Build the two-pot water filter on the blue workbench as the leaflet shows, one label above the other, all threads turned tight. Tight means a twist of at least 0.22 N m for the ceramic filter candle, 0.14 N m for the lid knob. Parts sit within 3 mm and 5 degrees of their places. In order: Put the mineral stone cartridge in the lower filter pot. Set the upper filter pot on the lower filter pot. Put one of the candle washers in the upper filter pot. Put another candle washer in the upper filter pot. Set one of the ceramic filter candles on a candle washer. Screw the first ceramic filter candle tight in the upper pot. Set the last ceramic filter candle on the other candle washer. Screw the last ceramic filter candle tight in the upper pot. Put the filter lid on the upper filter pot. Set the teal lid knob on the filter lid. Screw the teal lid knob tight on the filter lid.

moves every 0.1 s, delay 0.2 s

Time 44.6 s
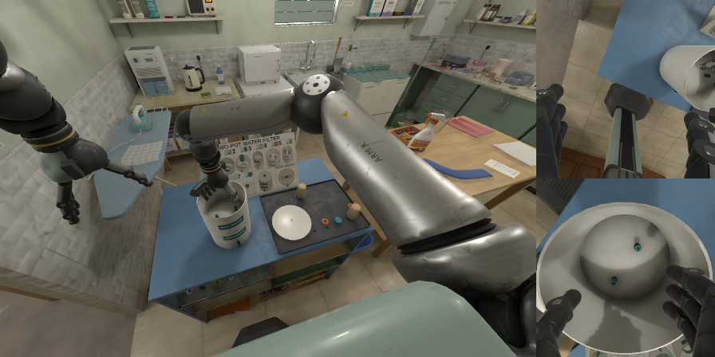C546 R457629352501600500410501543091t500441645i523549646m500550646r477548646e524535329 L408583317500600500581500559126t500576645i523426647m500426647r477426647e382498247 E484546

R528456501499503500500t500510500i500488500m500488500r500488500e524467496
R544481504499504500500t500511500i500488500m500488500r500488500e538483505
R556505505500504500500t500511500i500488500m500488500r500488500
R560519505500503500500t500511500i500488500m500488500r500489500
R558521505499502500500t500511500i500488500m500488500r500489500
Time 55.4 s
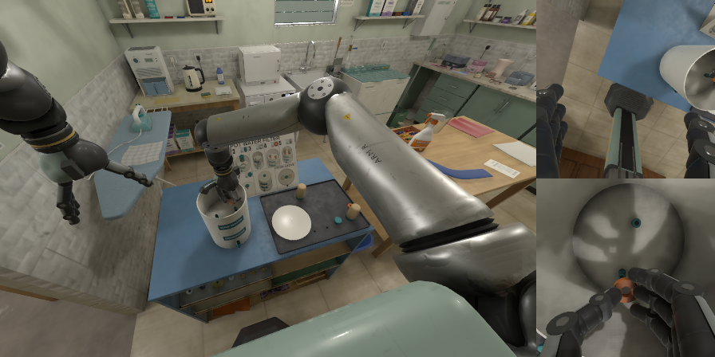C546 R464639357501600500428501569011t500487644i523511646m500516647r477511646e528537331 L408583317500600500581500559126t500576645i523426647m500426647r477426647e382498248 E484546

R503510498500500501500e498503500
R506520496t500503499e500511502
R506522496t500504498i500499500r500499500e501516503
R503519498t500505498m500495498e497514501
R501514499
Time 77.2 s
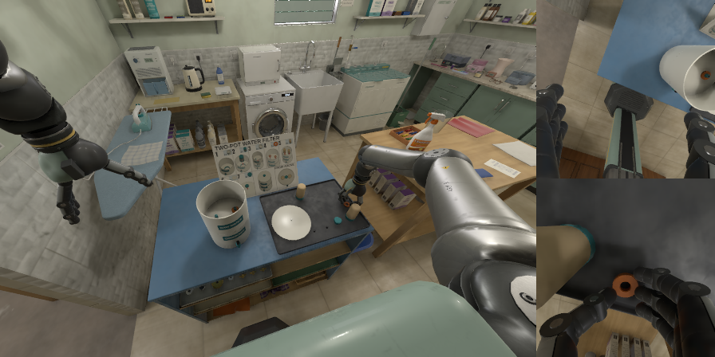C546 R602685387500600500436500577019t500481644i523518646m500518647r477518646e599570323 L408583317500600500581500559126t500576645i523426647m500426647r477426647e381498247 E484546

hold
hold
R499500499
R500502498
R500503498
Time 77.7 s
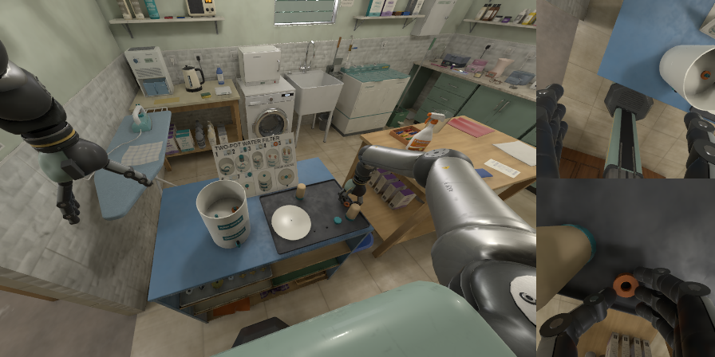C546 R602685387500600500436500577019t500481644i523518646m500518647r477518646e599570323 L408583317500600500581500559126t500576645i523426647m500426647r477426647e381498248 E484546

R499503499
R499503499
R500504498
R499498498
hold
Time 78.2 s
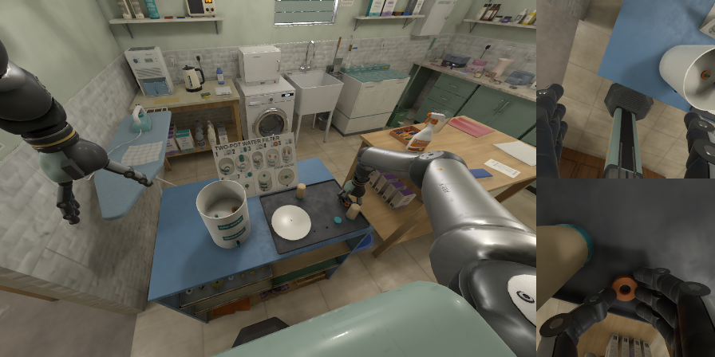C546 R602687387500600500436500577018t500481644i523518646m500517646r477518646e598572324 L408583317500600500581500559126t500576645i523426647m500426647r477426647e381498248 E484546

hold
hold
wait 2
R500499498i500499500m500499500r500499500
R500499498t500504500i500496500m500495500r500495500
hold
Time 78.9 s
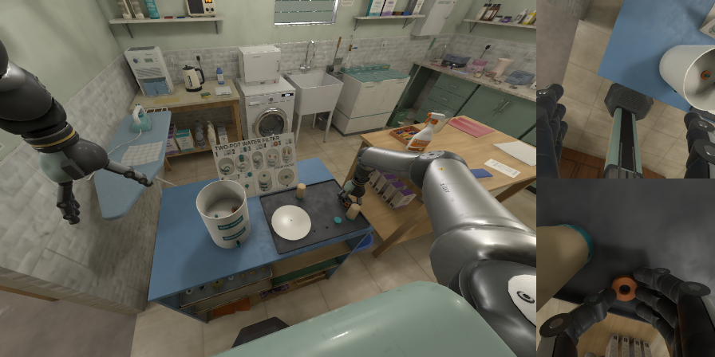C546 R602686387500600500436500577019t500481644i523518646m500518647r477518646e598572324 L408583317500600500581500559126t500576645i523426647m500426647r477426647e381498248 E484546

Ri500496500m500501500
Rt500509497i500496499m500494498r500495499
Rt500518492i500491497m500489496r500491496
Rt500522489i500489495m500486495r500489495
Rt500517491i500493497m500487495r500493497
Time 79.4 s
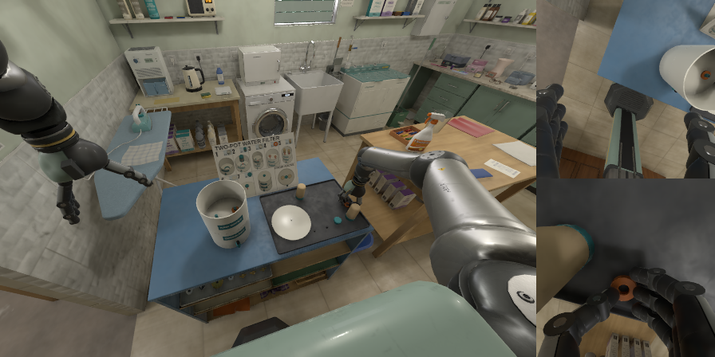C546 R602686387500600500436500577013t500485644i523513646m500515646r477512646e598572324 L408583317500600500581500559126t500576645i523426647m500426647r477426647e381498248 E484546

Rt500513494i500499500m500487496r500499500
R499498499t500509496i500503502m500487496r500503502
R499496499t500507497i500504502m500488496r500504502
R499491499t500504498i500504501m500489496r500504501
R499485498t500502499i500503501m500490497r500503501
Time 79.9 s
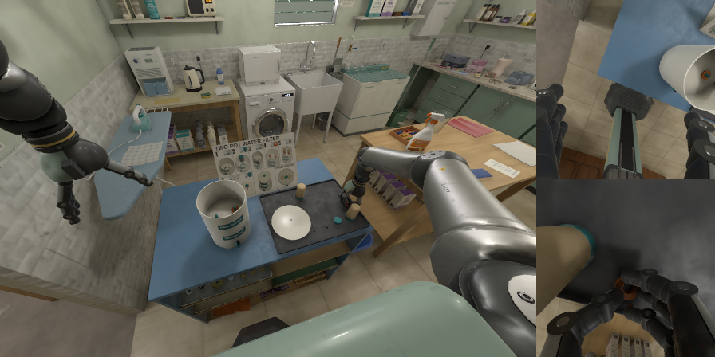C546 R602686387500600500436500577011t500490642i523505643m500519648r477504643e599572324 L408583318500600500581500559126t500576645i523426647m500426647r477426647e381498248 E484546

R500479498t500501499i500503501r500503501
R500475497
R500474498t500503499
R499477499t500505498i500499500r500499500
R499486499t500506498m500491497
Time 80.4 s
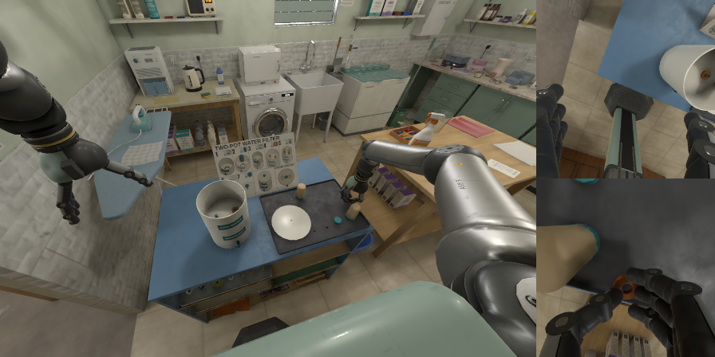C546 R602678387500600500436500577012t500488643i523510645m500517648r477509645e603566322 L408583317500600500581500559126t500576645i523426647m500426647r477426647e381498248 E484546

R499494498
hold
Rt500505498i500501500m500492497r500501500
R500497499t500504498
R499488499501495500500t500503498m500493497
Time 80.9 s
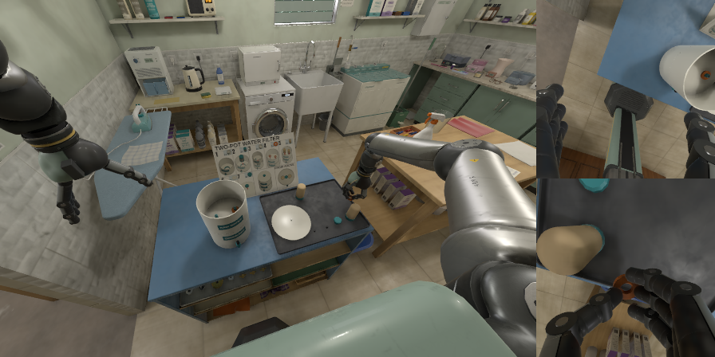C546 R602671387500600500436500577011t500488643i523509645m500517648r477508645e605563321 L408583317500600500581500559126t500576645i523426647m500426647r477426647e381498248 E484546

R497476498501488501500t500503499i500501500r500501500
R488464495500479500500t500504498m500493497
R476457491499471500500t500507497i500499499m500492497r500499499e505474497
R460463488499468500500t500508496i500498499m500491497e501477500
R449474486500469500500t500509497r500498500e495481503
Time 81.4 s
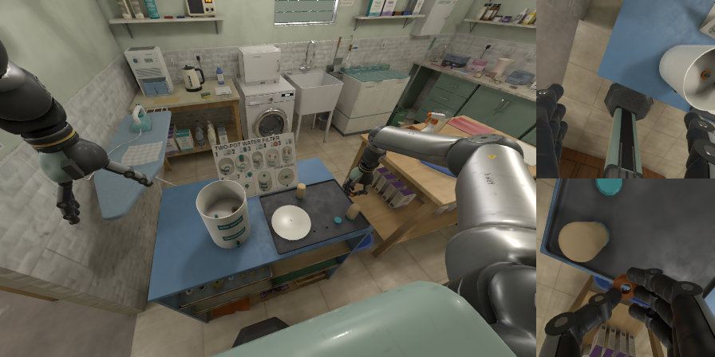C546 R600662386500600501423499564012t500487643i523510645m500516647r477509645e609557319 L408583317500600500581500559126t500576645i523426647m500426647r477426647e381498248 E484546

R442480484500469500500t500510496i500498500m500490497r500498500e491485506
R441481484500469500500m500489496
R443482484499470500500t500508497m500489496
R443481484499470500500t500506497i500501500m500490496r500501500
R442481484500470500500t500504499m500491497r500502501
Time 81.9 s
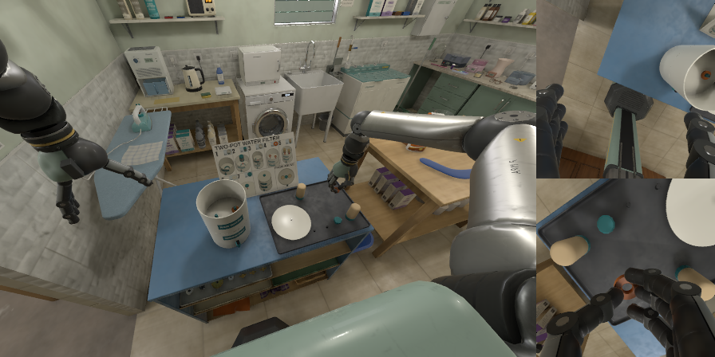C546 R573647379499600501400499509011t500489643i523508644m500518648r477507644e608546319 L408583317500600500581500559126t500576645i523426647m500426647r477426647e381498248 E484546

R442481484500470500500t500503499i500502501e470485516
R443481484500470500500t500502499i500502501m500492497r500502501
R442481484500470500500t500502499i500502501
R443482484499470500500t500501499r500502500
R443481485499470500500i500502500m500494498
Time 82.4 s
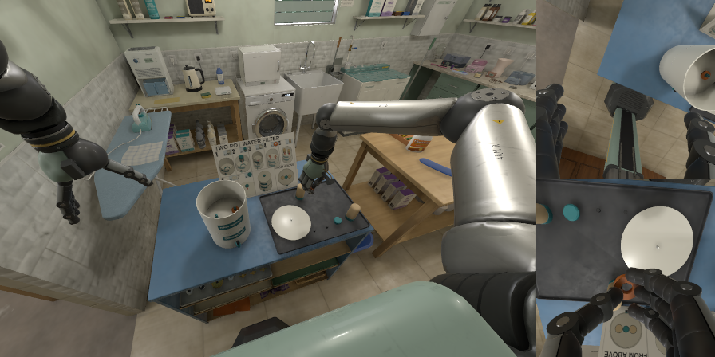C546 R541637371500600501412500453012t500488643i523509645m500517648r477509645e595539327 L408583317500600500581500559126t500576645i523426647m500426647r477426647e381498248 E484546

R442481485500470500500t500503499i500501500m500494498e456486511
R442481484500470501500t500505498i500499500m500493498r500499500e453484508
R443482484500470500500t500508497i500498499m500492497r500498499
R443481484500469500500
R443481485500470500500e447477496
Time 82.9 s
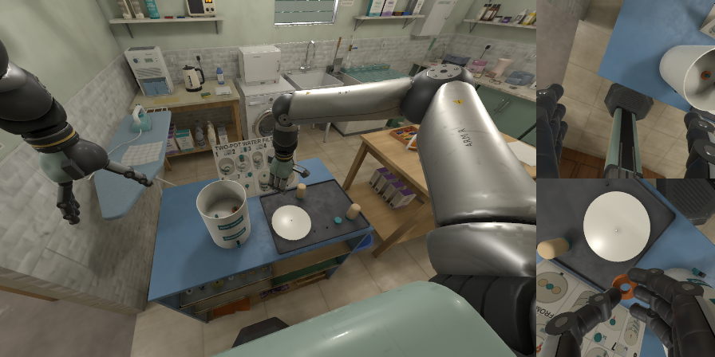C546 R510628363500600500452500412012t500487644i523511645m500516647r477510645e573531333 L408583317500600500581500559126t500576645i523426647m500426647r477426647e381498248 E484546

R444481485500471501500t500507497e445476492
R443481484500470501500t500506497e446482489
R443481484500469500500e445489487
R444481485501469500500e444491483
R445483485501470501500
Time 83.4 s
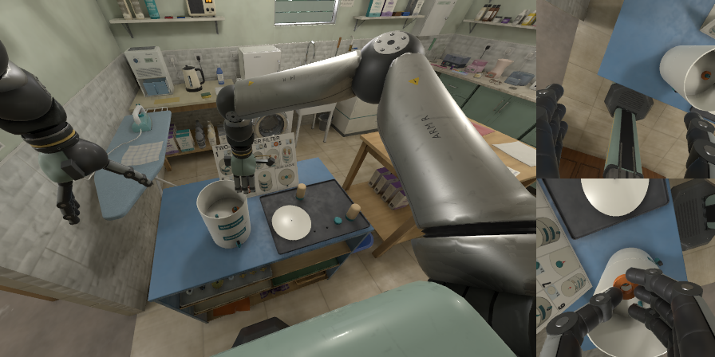C546 R478618355500600500508500400012t500488644i523509644m500517647r477509644e545521330 L408583317500600500581500559126t500576645i523426647m500426647r477426647e382498248 E484546

R453496487500470500500
R463508490500469500500
R480515494500476501500
R495515498500487501500
R502510499500494501500
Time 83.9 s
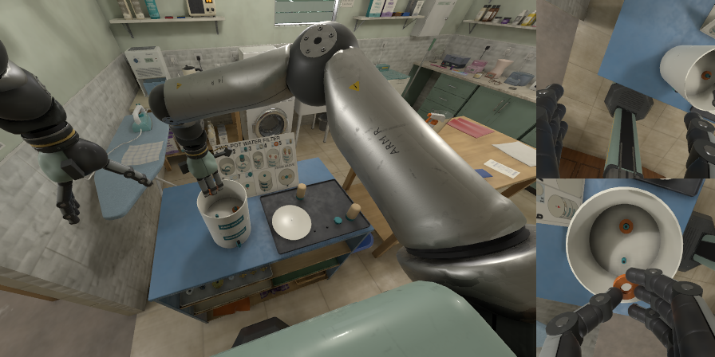C546 R450614348500600500563500422012t500488643i523509644m500517647r477509644e518519321 L408583317500600500581500559126t500576645i523426647m500426647r477426647e382498248 E484546

R503503499
hold
R501499498501501500500
hold
hold
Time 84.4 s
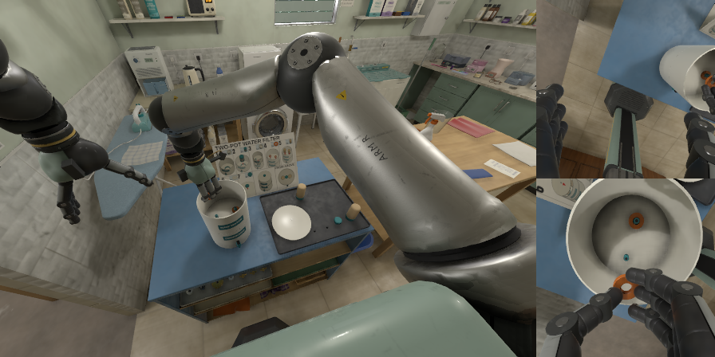C546 R448618347499600500572500431012t500488643i523509644m500517647r477509644e516521321 L408583317500600500581500559126t500576645i523426647m500426647r477426647e382498248 E484546

hold
hold
R503499500
R504499500
R504500499
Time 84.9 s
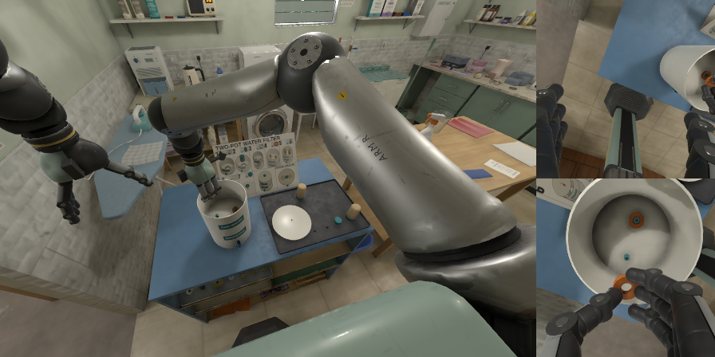C546 R448618347499600501572501430012t500488643i523509644m500517647r477509644e517521321 L409583317500600500581500559126t500576645i523426647m500426647r477426647e382498248 E484546

R503500499
hold
R502499499
hold
R503506497
R504518494499500499500
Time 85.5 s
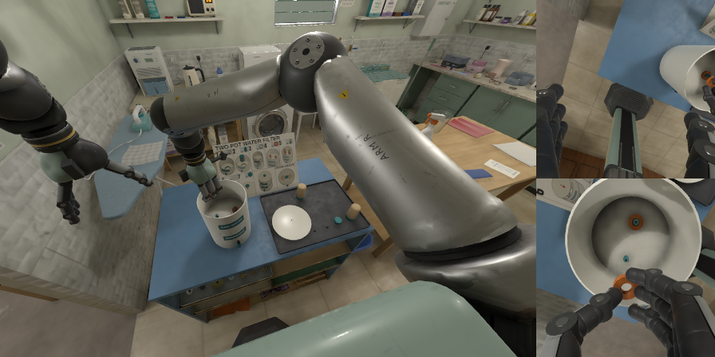C546 R449619348499600501572501430012t500488643i523509644m500517647r477509644e517521321 L408583317500600500581500559126t500576645i523426647m500426647r477426647e382498248 E484546

R504531494
R502541497
R502538499
R502528499t500507497r500499500
R502515499
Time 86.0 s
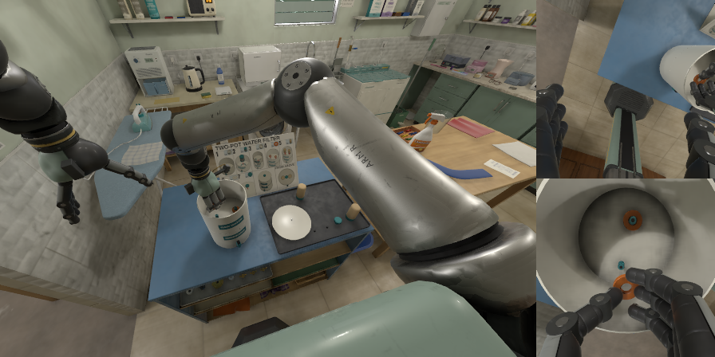C546 R450634346501600499572499430012t500488643i523509644m500517647r477509644e516528323 L408583317500600500581500559126t500576645i523426647m500426647r477426647e382498248 E484546

hold
hold
Rt500506497
R501499499
hold
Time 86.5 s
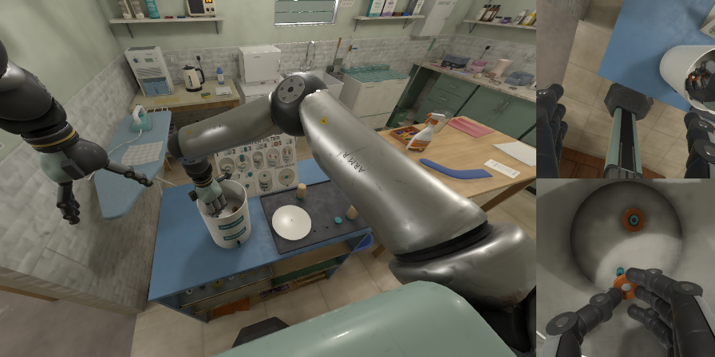C546 R450639346500600500572499430012t500488643i523509644m500517647r477508644e515533324 L408583317500600500581500559126t500576645i523426647m500426647r477426647e382498248 E484546

hold
R500500499
hold
hold
R502500499
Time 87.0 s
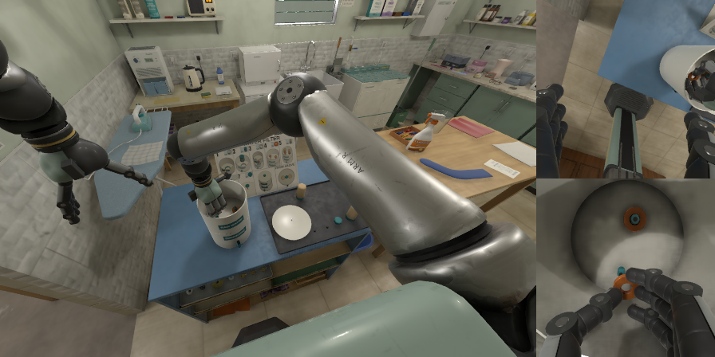C546 R449640346500600500572499430012t500488643i523509644m500517647r477508644e515534324 L408583317500600500581500559126t500576645i523426647m500426647r477426647e382498248 E484546

R500510502
R498520504e493523501
R498521503501499501500t500507497i500499500e494527502
R500518500
R502514499
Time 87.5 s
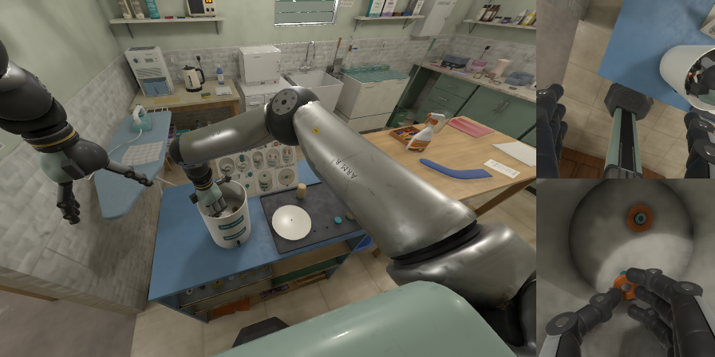C546 R449646347500600500572499430012t500488643i523509644m500517647r477508644e513538324 L408583317500600500581500559126t500576645i523426647m500426647r477426647e382498248 E484546

R502510499
R502509499
R502508499
R502504499
hold
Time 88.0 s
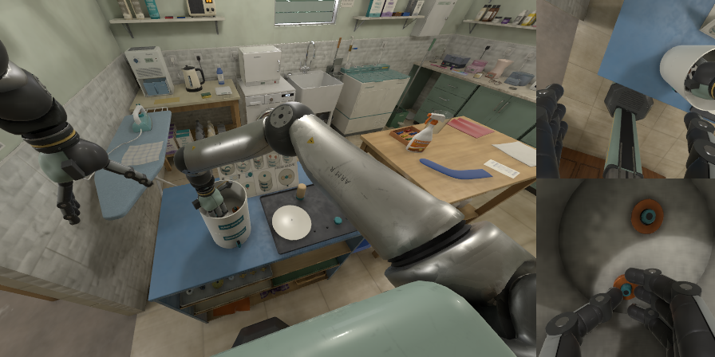C546 R448653347500600500572501431012t500488643i523509644m500517647r477508644e512545325 L409583317500600500581500559126t500576645i523426647m500426647r477426647e382498248 E484546

hold
hold
Rt500503499i500503501m500493498r500503501
R503499499499500499500t500492501i500513502m500504499r500513502e498506500
R503498499t500479502i500522503m500514500r500522503e499508501
R502497499t500475502i500525502m500521500r500522502e499507500
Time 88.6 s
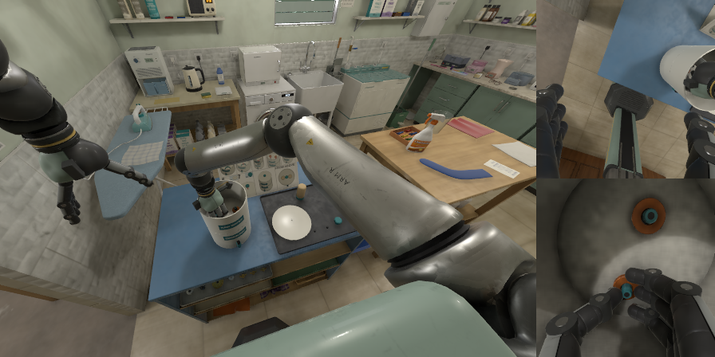C546 R448654347500600500572500431012t500487643i523510645m500517647r477509645e512546325 L409583317500600500581500559126t500576645i523426647m500426647r477426647e382498248 E484546

R501493499t500480501i500517500r500518500e499499500
R501488499
R502478500t500492499
R504469501t500494499
R506459502t500495499i500501500
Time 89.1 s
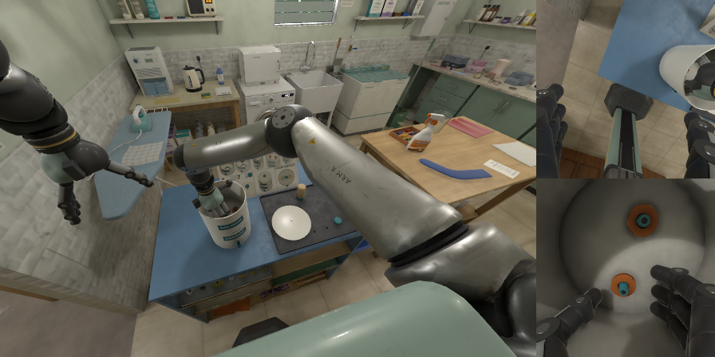C546 R449650347500600500572499431055t500464645i523536647m500536647r477535647e513546325 L408584317500600500581500559126t500576645i523426647m500426647r477426647e382498248 E484546

R507453502500500500500
R506457501t500501500
R505464501e503476494
R514462506t500503500
R525460513
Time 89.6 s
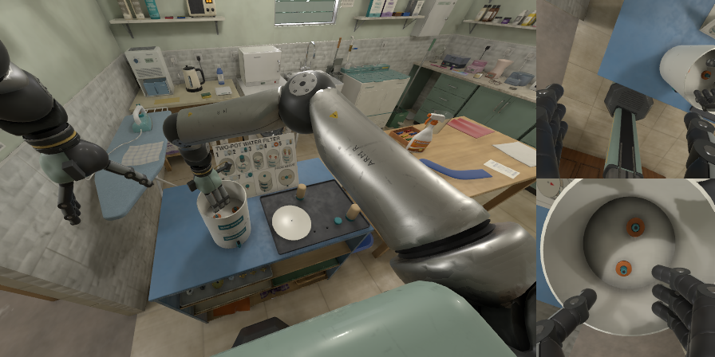C546 R451629349500600500572500431061t500459645i523537647m500537647r477537646e518533326 L408584317500600500581500559126t500576645i523426647m500426647r477426647e382498248 E484546

R539478522500499500500
R552498529
R556511531499499500500
R555514531
R554515530
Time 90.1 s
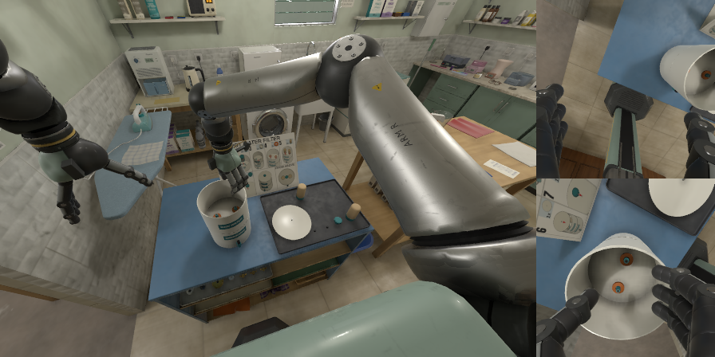C546 R470617360500600500573500431059t500461645i523537647m500537647r477537646e533522328 L409583318500600500581500559126t500576645i523426647m500426647r477426647e382498248 E484546

R553514529
R553514529500499500500
R554514530
R555515531e525516505
R554515531e522520505
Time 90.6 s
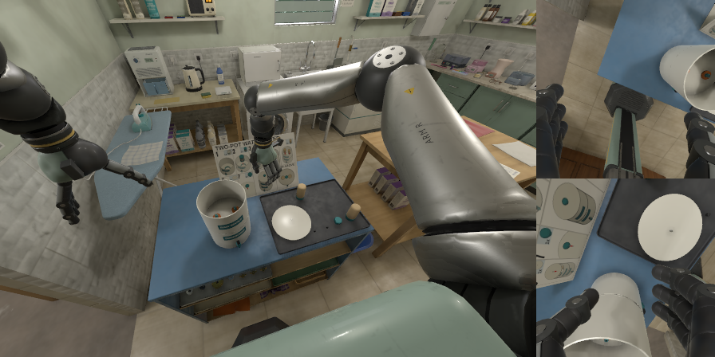C546 R499626377500600499574500433058t500461645i523537647m500537647r477537646e553526333 L408583317500600500581500559126t500576645i523426647m500426647r477426647e382498248 E484546

R553515530501499500500e519519504
R553514530e514521504
R554516530e509523504
R550520527500499499500e500529505
R538531521e495534506
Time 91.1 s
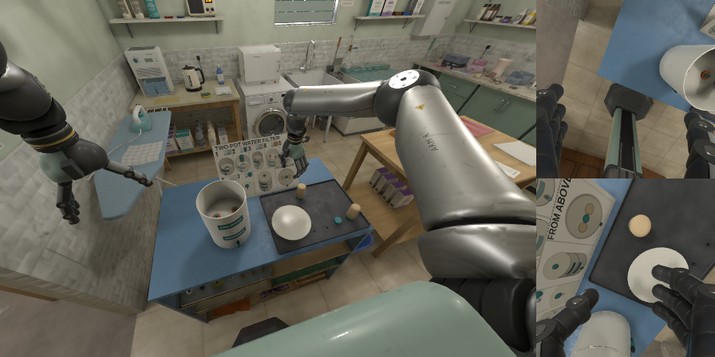C546 R528635395500600500574500433058t500461645i523537647m500537647r477537646e565535335 L408583317500600500581500559126t500576645i523426647m500426647r477426647e381498247 E484546

R523540512e489538505
R510534505e489531504
R502523500501500500500e492521501
R499510498e494510502
Re494504500
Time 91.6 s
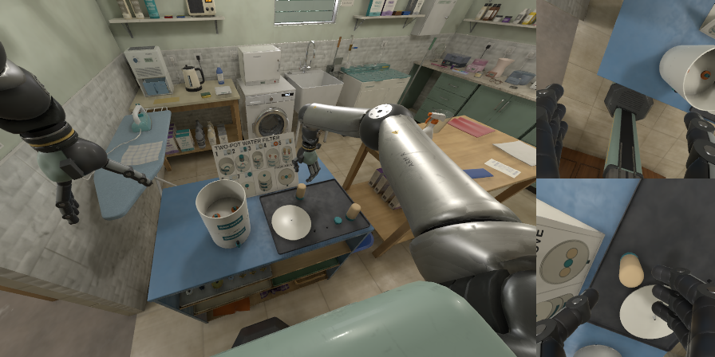C546 R543651403500600499575499434058t500461645i523537647m500537647r477537646e564551336 L408583317500600500581500559126t500576645i523426647m500426647r477426647e381498247 E484546

R500499497
hold
R500501497
R499506493
R499514489
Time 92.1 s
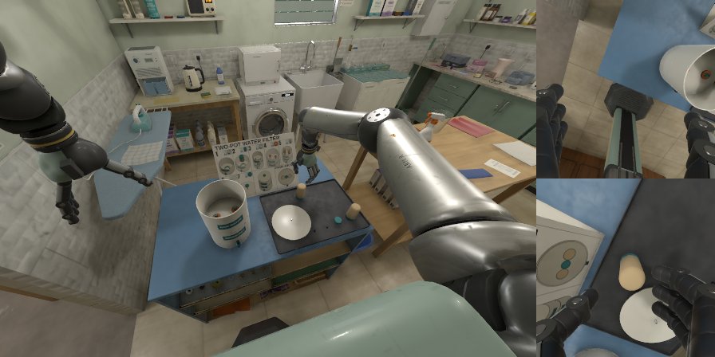C546 R543654404500600500575500434058t500461645i523537647m500537647r477537646e564553337 L408583317500600500581500559126t500576645i523426647m500426647r477426647e381498247 E484546

R500523490501500500500
R500528494
R500523497
R500515498
R500509499
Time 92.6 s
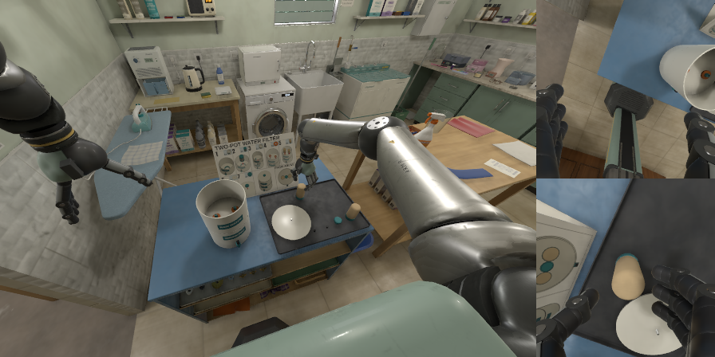C546 R542665400500600500575500434058t500461645i523537647m500537647r477537646e566558336 L408583317500600500581500559126t500576645i523426647m500426647r477426647e381498247 E484546

R501507498
R500504498
hold
hold
hold
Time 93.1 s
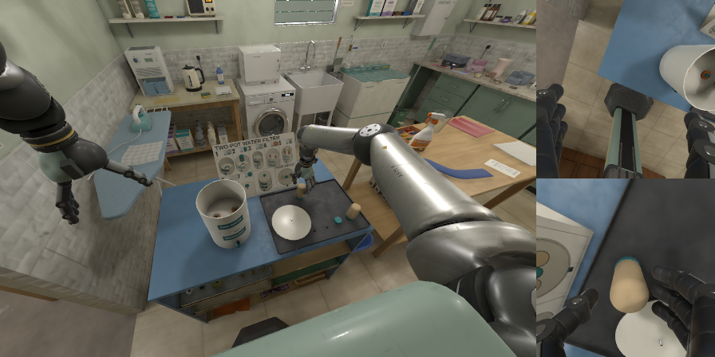C546 R542669400500600500575500434058t500461645i523537647m500537647r477537646e564562336 L408583317500600500581500559126t500576645i523426647m500426647r477426647e381498247 E484546

hold
hold
R500498497
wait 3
Rt500503500i500497500m500496500r500497500
Rt500507500i500493500m500493500r500493500
Rt500510500i500490500m500490500r500490500
Rt500512500i500489500m500489500r500489500
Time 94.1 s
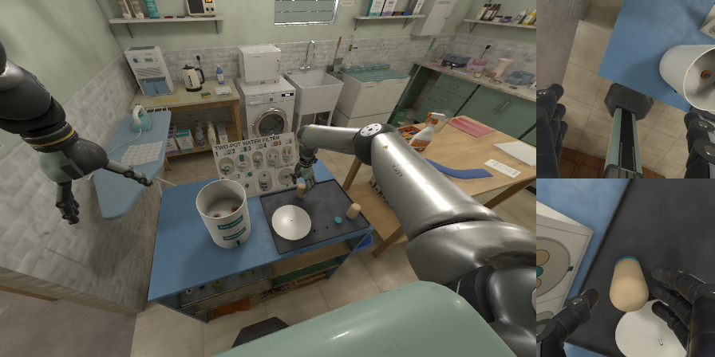C546 R542669400500600500575500434057t500462645i523536647m500537647r477536646e565562336 L408583317500600500581500559126t500576645i523426647m500426647r477426647e381498247 E484546

Rt500512500i500488500m500500499r500488500
Rt500508500i500497500m500499499r500494500
Rt500508498i500497499m500492498r500498499
Rt500517493i500493497m500482496r500494497
Rt500525488i500488495m500477494r500489495
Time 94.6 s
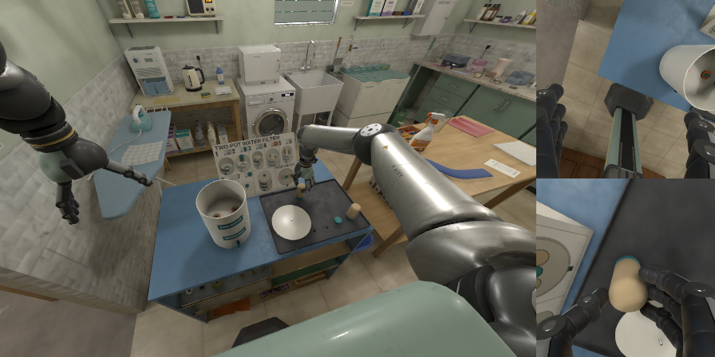C546 R542669400500600500575500434039t500474645i523522647m500531647r477522647e565562336 L408583317500600500581500559126t500576645i523426647m500426647r477426647e381498247 E484546

Rm500476493r500489496
Rt500526488i500488496m500472492r500488496
Ri500488497r500488497
R500497498r500489497
R500495498i500489497m500472492
R501491499
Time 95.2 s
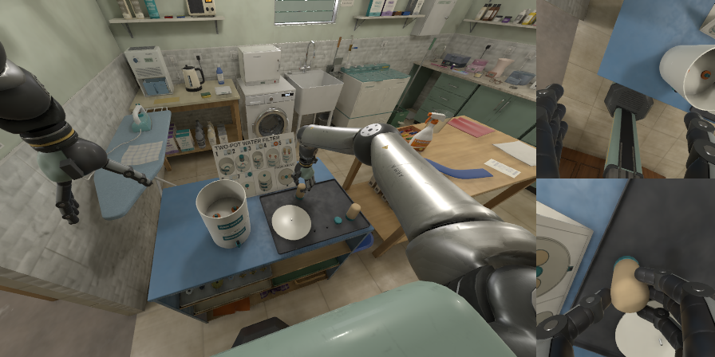C546 R542669400500600500575500434035t500477643i523518645m500530647r477518645e565562336 L408583317500600500581500559126t500576645i523426647m500426647r477426647e381498247 E484546

R501487499
R501482498
R501476497500499500500
R500466498500498500500
R500454498500497500500
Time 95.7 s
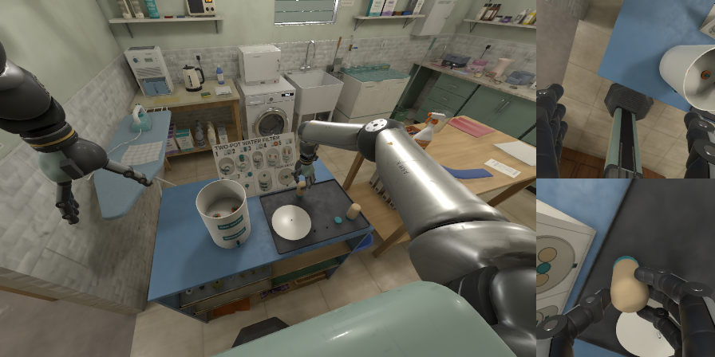C546 R542664400500600500575500434035t500477643i523518645m500530647r477518645e567558336 L408583317500600500581500559126t500576645i523426647m500426647r477426647e381498247 E484546

R501445498499496500500
R501441498499496500500
R497439497500496500500
R492440494500496500500
R482447488499496500500
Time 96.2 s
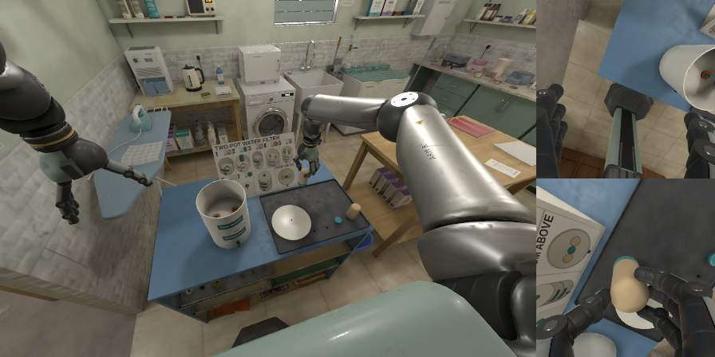C546 R542639400500600500579500439035t500477643i523518645m500530647r477518645e572543335 L408583317500600500581500559126t500576645i523426647m500426647r477426647e381498247 E484546

R468457480499496500500e487470495
R457468474500495500500e484474496
R453478471500496500500e480477496
R451483470499496500500e475481496
R450484470499496500500
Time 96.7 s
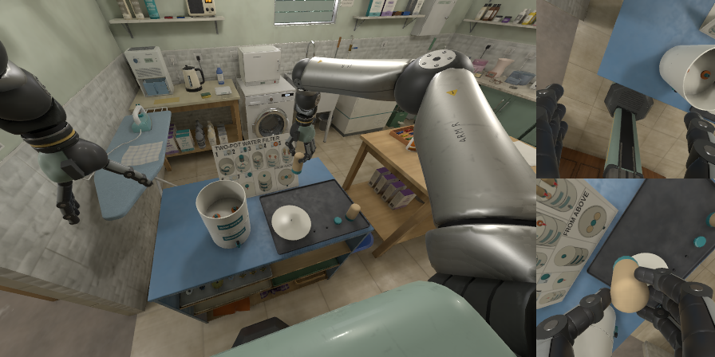C546 R529614393500600501584501446035t500477643i523518645m500530647r477518645e570526332 L408583317500600500581500559126t500576645i523426647m500426647r477426647e381498247 E484546

R450484470500496500500e471485496
R450483471500496500500e469484494
R451484471500497501500e468488495
R450484470500497501500e465488493
R451484470500496500500e462486489
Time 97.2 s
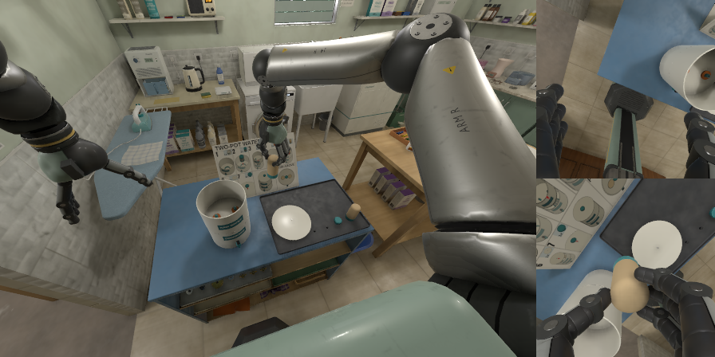C546 R501605377501600500588500452035t500477643i523518645m500530647r477518645e557516329 L408583317500600500581500559126t500576645i523426647m500426647r477426647e381498247 E484546

R451483470500496500500t500525489i500489496m500471491e460489488
R450483470500496501500e460494488
R451483471500496501500e459495486
R451485470499496500500e456492480
R451488470500496500500e454495478
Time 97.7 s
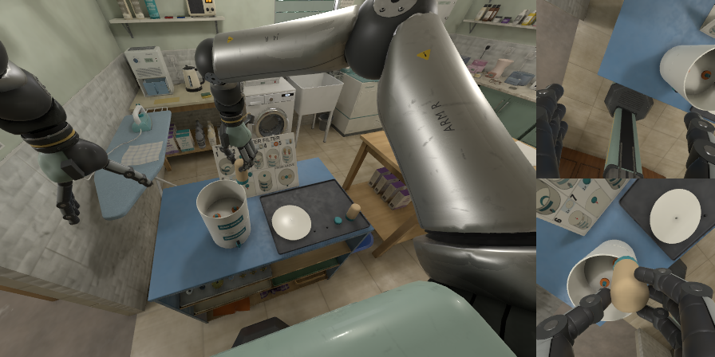C546 R474597361500600500591500458035t500477643i523518645m500530647r477518645e538509323 L408583317500600500581500559126t500576645i523426647m500426647r477426647e382498248 E484546

R460501475500496501500e463505486
R473521483500495501500e475515496
R488530492500496501500
R497525497
R502513499
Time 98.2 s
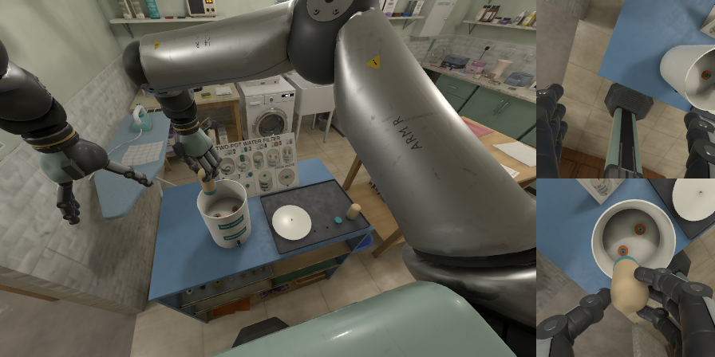C546 R450597348500600500594500466035t500477643i523518645m500530647r477518645e519510316 L409583318500600500581500559126t500576645i523426647m500426647r477426647e382498248 E484546

Re498508504
hold
hold
R501499499500499500500
hold
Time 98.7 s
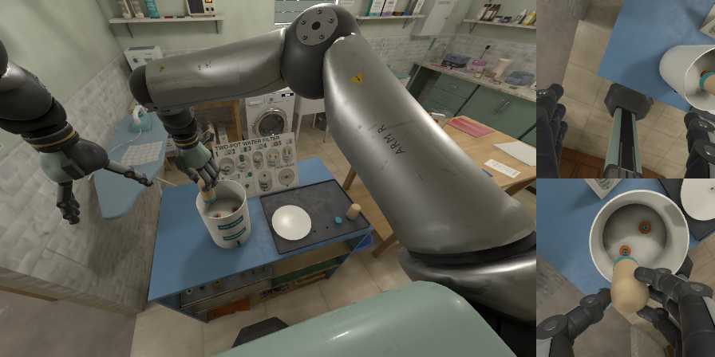C546 R448604347500600500595500467035t500477643i523518645m500530647r477518645e517514318 L408583317500600500581500559126t500576645i523426647m500426647r477426647e382498247 E484546

hold
R503509501
R503520502
R502532501
R501538500
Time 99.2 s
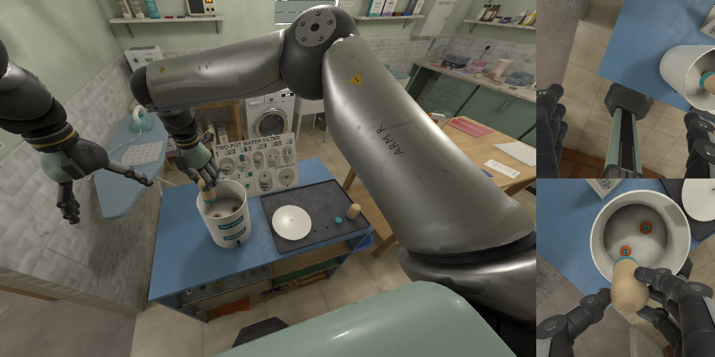C546 R448606348500600500595500468035t500477643i523518645m500530647r477518645e517515318 L409583317500600500581500559126t500576645i523426647m500426647r477426647e382498248 E484546

R502540499
R502539498
R502530498
R502520499501500500500
R502511499
